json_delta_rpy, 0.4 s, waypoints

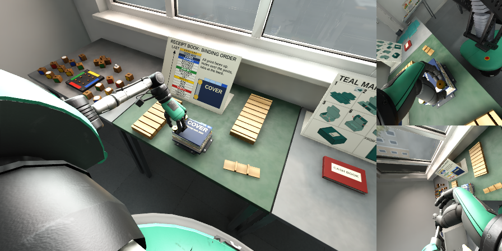R 424 -122 1337, -29 92 26, 70 38 -60, 19, tips 15 30 124, 24 64 125, 6 64 125, -10 40 66, -22 39 59. L 441 347 839, -1 2 -100, 9 100 2, 32, tips 15 -23 124, 23 -70 125, 6 -70 125, -10 -40 65, -21 -39 59. Base. Head 32 50. Camera 72 41 1441, 53 34 -78, 53 -85 -1

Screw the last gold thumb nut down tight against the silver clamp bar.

{"right": {"position": {"x": -0.2, "y": -0.8, "z": 0.4}, "rotation": {"roll": -0.5, "pitch": 0.1, "yaw": -0.1}, "thumb": {"thumb_x": 0.2, "thumb_y": 0.3, "thumb_z": 0.0}, "index": {"index_x": 0.0, "index_y": -0.2, "index_z": 0.0}, "middle": {"middle_x": 0.0, "middle_y": -1.1, "middle_z": -0.1}, "little": {"little_x": 0.3, "little_y": 0.0, "little_z": -0.1}}, "left": {"position": {"x": -3.1, "y": 1.6, "z": -0.7}, "rotation": {"roll": -0.6, "pitch": -0.9, "yaw": 50.3}, "grip": 0.34, "thumb": {"thumb_x": 0.2, "thumb_y": 0.3, "thumb_z": 0.0}, "index": {"index_x": 0.0, "index_y": 0.1, "index_z": 0.0}, "middle": {"middle_x": 0.0, "middle_y": 0.1, "middle_z": 0.0}, "ring": {"ring_x": 0.0, "ring_y": 0.0, "ring_z": 0.8}, "little": {"little_x": 0.0, "little_y": 0.1, "little_z": 1.1}}, "base": {"forward": -0.2, "left": 0.5, "turn_left": 0.0}}
